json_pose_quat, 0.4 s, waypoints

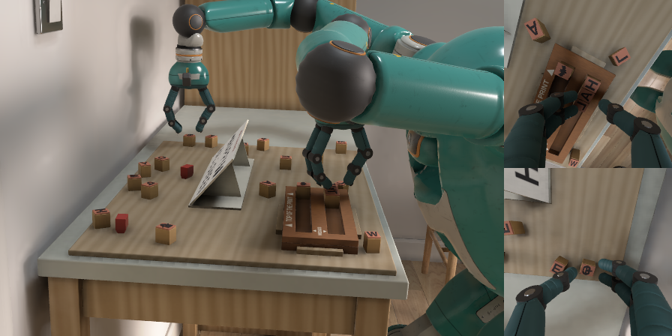R 573 -362 59, -1 0 -100, 100 0 -1, 30, tips 0 -24 146, 12 23 147, -12 23 147. L 320 67 68, 1 0 -100, -97 -26 -1, 29, tips 0 24 145, 12 -23 147, -12 -22 146. Base. Camera 559 1097 382, -9 -96 -28, -100 8 3
{"right": {"position": [0.573, -0.362, 0.059], "rotation": [0.003, -0.709, -0.706, 0.002], "gripper": 0.030, "thumb": [0.000, -0.024, 0.146], "index": [0.012, 0.023, 0.147], "middle": [-0.012, 0.023, 0.147]}, "left": {"position": [0.320, 0.067, 0.068], "rotation": [0.002, -0.794, 0.607, -0.004], "gripper": 0.029, "thumb": [0.000, 0.024, 0.145], "index": [0.012, -0.023, 0.147], "middle": [-0.012, -0.022, 0.146]}, "base": [0.000, 0.000, 0.000]}

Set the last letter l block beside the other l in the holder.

{"right": {"position": [0.573, -0.362, 0.060], "rotation": [0.002, -0.708, -0.706, 0.001]}, "left": {"position": [0.302, -0.003, 0.065], "rotation": [0.004, -0.868, 0.497, -0.003], "gripper": 0.030, "middle": [-0.012, -0.023, 0.147]}}
